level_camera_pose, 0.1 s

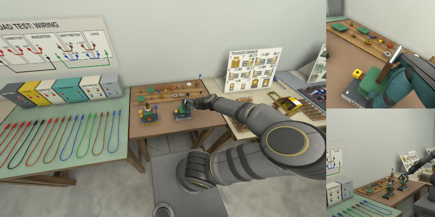R 128 546 421, -38 92 -6, -16 0 99, 32, tips 14 9 93, 13 70 93, 5 38 53. Base. Head -10 52. Camera 613, 0 79 62, 100 0 0
R532637355462592494484500599032t500500500i500500500m500500500 B500500500 E500500

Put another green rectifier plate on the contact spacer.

R532636355462592494484500599017t500506499i500495500
